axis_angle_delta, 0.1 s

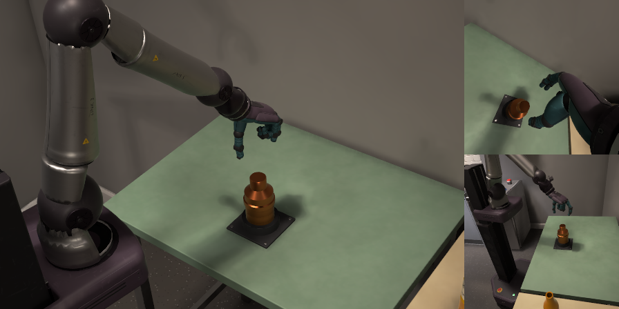R 506 -5 244, 0 0 -100, 100 -1 0, 76, tips 15 1 124, 24 92 126, 7 92 125, -10 40 63, -22 40 56. Base. Camera -317 -951 1183, 49 62 -61, 75 -66 -7

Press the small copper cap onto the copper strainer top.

position: 0.0 0.0 0.1; rotation: 0.53 0.83 0.16 0.1; gripper: 7.5; thumb: 0.0 0.1 0.0; index: 0.0 0.0 0.0; middle: 0.0 0.0 0.0; ring: 0.0 0.0 0.2; little: 0.1 0.0 0.1
